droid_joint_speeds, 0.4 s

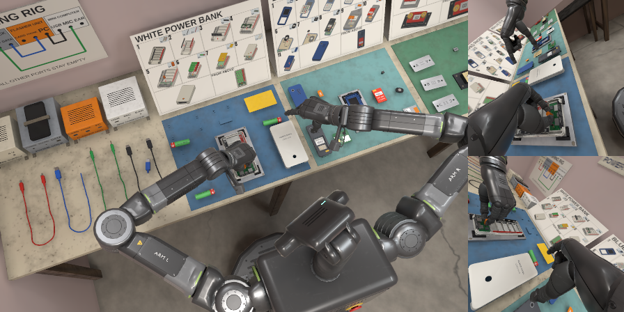R joints 126 64 -120 125 69 -31 35, 485 -160 101, 20 17 -97, 74 62 26, 60, tips 15 -4 125, 15 98 126, 6 44 74, -10 40 66, -21 39 60. L joints 109 45 -106 119 90 -40 5, 425 51 41, 0 -3 -100, -34 94 -3, 0, tips 15 -36 124, 16 -56 126, 7 -44 65, -10 -42 59, -22 -41 53. Torso joints 186. Base. Camera 55 209 1279, 32 -10 -94, -34 -94 -1

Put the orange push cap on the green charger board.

[0.00, 0.00, 0.00, 0.00, 0.00, 0.00, 0.00, 0.37, 0.000, 0.000, 0.000, 0.000, 0.000, 0.000, 0.000, 0.000, 0.000, 0.000, 0.000, 0.000, 0.000, 0.000, 0.000, -0.04, -0.01, -0.02, -0.01, -0.05, 0.03, 0.01, 1.00, 0.000, 0.000, 0.000, 0.000, 0.000, 0.000, 0.000, 0.000, 0.000, 0.000, 0.000, 0.000, 0.000, 0.000, 0.000, 0.000, 0.000, 0.000, 0.000]
